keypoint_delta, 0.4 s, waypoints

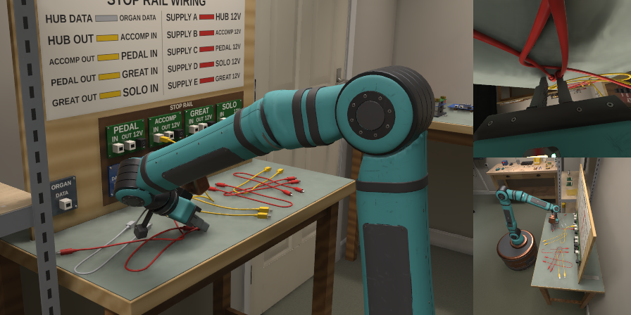R -81 498 1197, 54 64 55, -71 0 70, 19. Base. Camera 1374, 0 27 96, 100 -1 0

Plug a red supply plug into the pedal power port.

R500500500486503512512503486 B500500500
